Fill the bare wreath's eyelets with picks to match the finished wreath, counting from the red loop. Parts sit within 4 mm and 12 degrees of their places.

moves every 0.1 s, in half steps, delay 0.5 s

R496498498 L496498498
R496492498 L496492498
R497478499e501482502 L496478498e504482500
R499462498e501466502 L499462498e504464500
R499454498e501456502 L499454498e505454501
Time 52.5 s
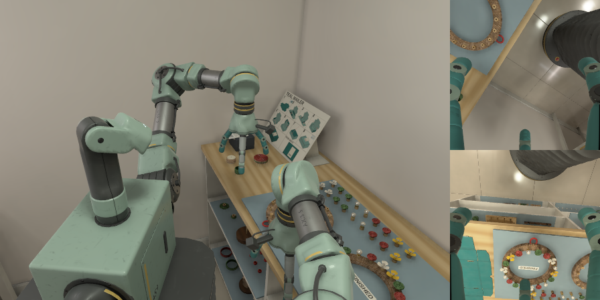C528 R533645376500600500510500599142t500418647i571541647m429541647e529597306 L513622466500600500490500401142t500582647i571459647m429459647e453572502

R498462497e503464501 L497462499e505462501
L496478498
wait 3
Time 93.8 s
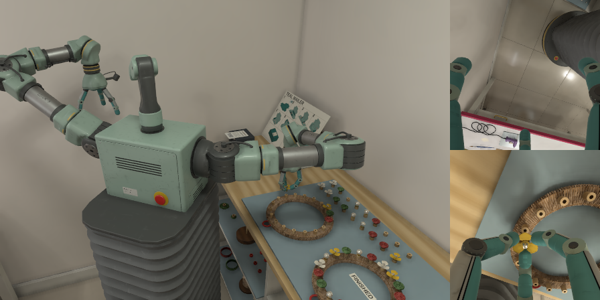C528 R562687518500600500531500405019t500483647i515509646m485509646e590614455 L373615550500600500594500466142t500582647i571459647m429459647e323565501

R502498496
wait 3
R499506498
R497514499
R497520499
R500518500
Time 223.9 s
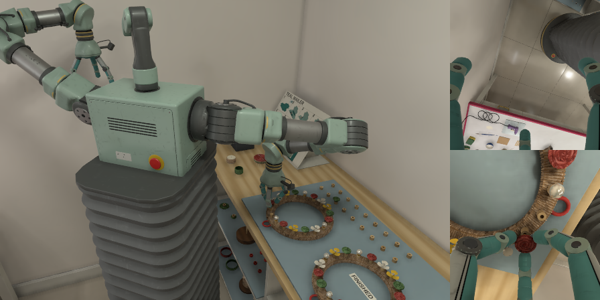C528 R543691497500600500401500486027t500478646i518511646m481511646e589600453 L373585550500600500594500466142t500582647i571459647m429459647e323535501

R501512497
R499510498t500504499i495497498m506498498
Rt500501500i498499499m502499499
Rt500499500i500501500m499500500
Rt500498500i501501500m497501500
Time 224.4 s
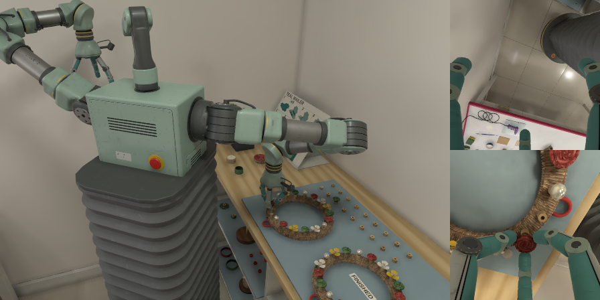C528 R543692497500600500401500486027t500478646i518510646m481511646e589601454 L373585550500600500594500466142t500582647i571459647m429459647e323535501

Rt500497500i502501500m497501500
hold
Ri502501500m499500500
Rt500499500i502501500
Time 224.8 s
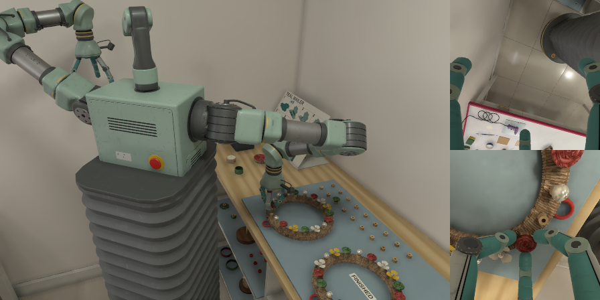C528 R543694497500600500401500486028t500478646i519510647m481512646e588602454 L373585550500600500594500466142t500582647i571459647m429459647e323535501

R501496497t500499500m499500500
R501488497i501501500
R502476499
R513468502m500501500
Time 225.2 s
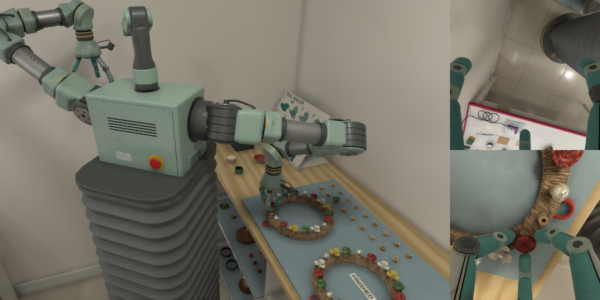C528 R543694497500600500401500486034t500475646i522512647m478513646e588602454 L373585550500600500594500466142t500582647i571459647m429459647e323535501

R531466505500498500500
R558474511500496500500
R584484519500494500500
R605492523500494500500
R616496526500494500500e504474479
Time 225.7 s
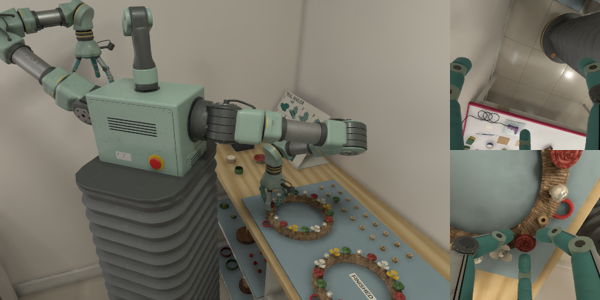C528 R544692497500600500401500486036t500474646i523513647m477513646e589600453 L373585550500600500594500466142t500582647i571459647m429459647e323535501

R620498525500494500500e502482487
R623498526500494500500e501486495
R623498526500494500500e500494504
R622496527502492499500
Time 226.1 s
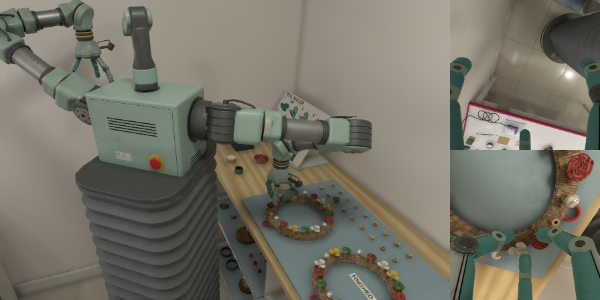C528 R554688499500600500401500484036t500474646i523513647m477513646e590596447 L373585550500600500594500466142t500582647i571459647m429459647e323535501

R622496527502492499500
R619496526501492497500
R616500526499494498500
R605504523499494498500
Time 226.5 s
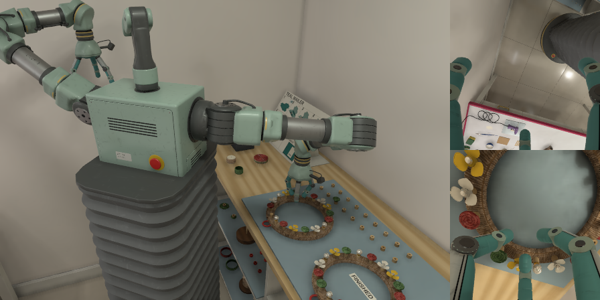C528 R575688504499600500402499480036t500474646i523513647m477513646e590593445 L373585550500600500594500466142t500582647i571459647m429459647e323535501

R586512518502494499500
R565520515502494499500
R539524507502494499500
R521522504499494498500
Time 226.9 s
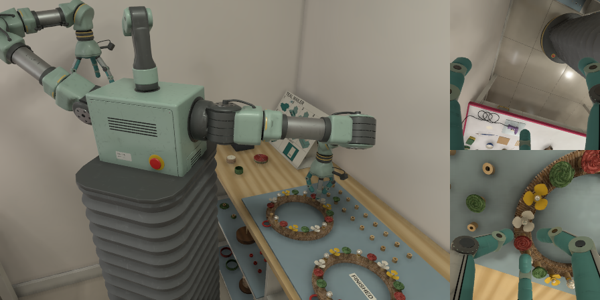C528 R594688509499600500403500476036t500474646i523513647m477513646e590593448 L373585550500600500594500466142t500582647i571459647m429459647e323535501

R509514499501494497500
R502508499
hold
R499500498500500500500
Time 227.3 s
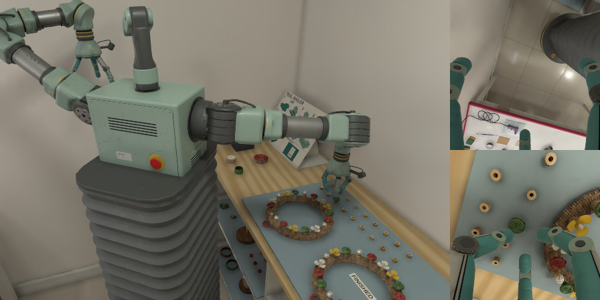C528 R611690512499600500404499473036t500474646i523513647m477513646e589596455 L373585550500600500594500466142t500582647i571459647m429459647e323535501

R499498498
hold
hold
R496510498
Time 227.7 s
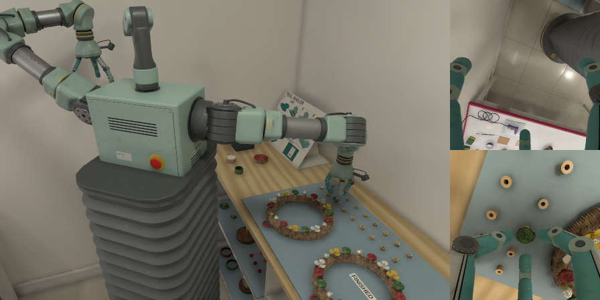C528 R614694513500600500405500470036t500474646i523513647m477513646e589598458 L373585550500600500594500466142t500582647i571459647m429459647e323535501

R496524498
R497528499
R500520500
hold
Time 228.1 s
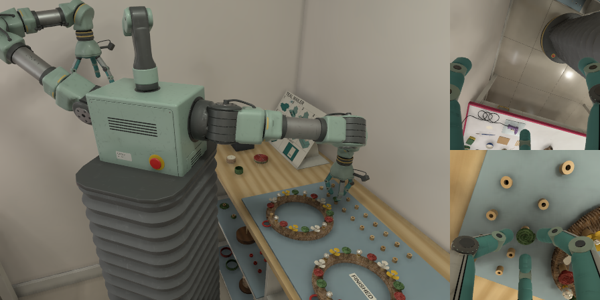C528 R614694513500600500405500470036t500474646i523513647m477513646e589598458 L373585550500600500594500466142t500582647i571459647m429459647e323535501

hold
hold
Rt500504500i496498500m503498500
Rt500505500i495497500m504497500
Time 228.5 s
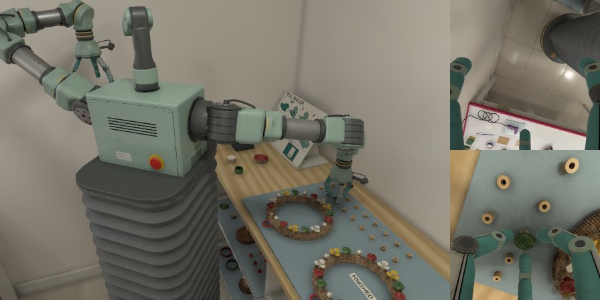C528 R613698513500600500405500470036t500474646i523513647m477513646e588600459 L373585550500600500594500466142t500582647i571459647m429459647e323535501

hold
R497498499t500501500i498499499m501499500
Rt500503498i494497497m505497497
Rt500505498i493496497m507496497
R499496498t500506498i493496497m507496497
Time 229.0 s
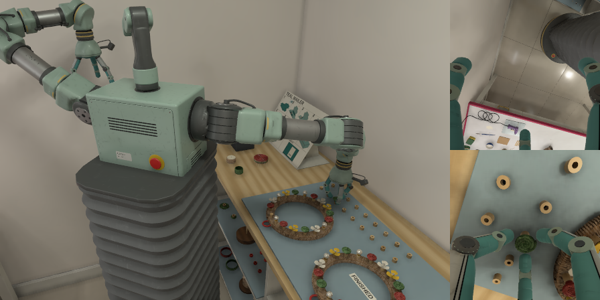C528 R613699513500600500405500470033t500476646i521512647m478513647e588601460 L373585550500600500594500466142t500582647i571459647m429459647e323535501

R498484497
R498470497
R498458497
R495452496
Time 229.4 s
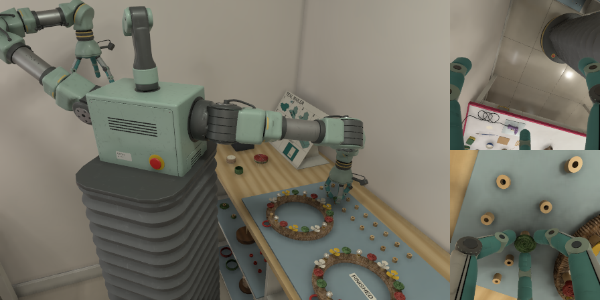C528 R613699513500600500405500470028t500478646i519511646m480511646e588601460 L373585550500600500594500466142t500582647i571459647m429459647e323535501

R481448493
R466448486
R440458478
R418472468
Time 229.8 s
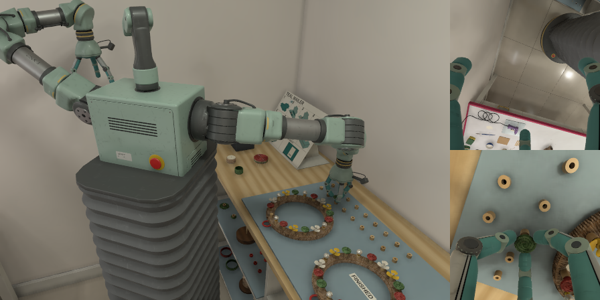C528 R613696513500600500405500470027t500478646i518511646m481511646e588600459 L373585550500600500594500466142t500582647i571459647m429459647e323535501

R396486460
R385492457e502486457
R380496456
R380496456
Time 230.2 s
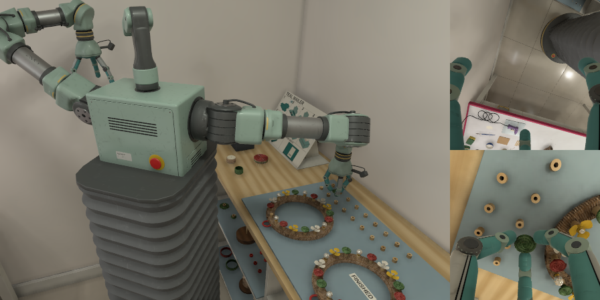C528 R608687511500600500405500470027t500478646i518511646m481511646e590594452 L373585550500600500594500466142t500582647i571459647m429459647e323535501

R379498454
R380498453
R379498454
R381498455
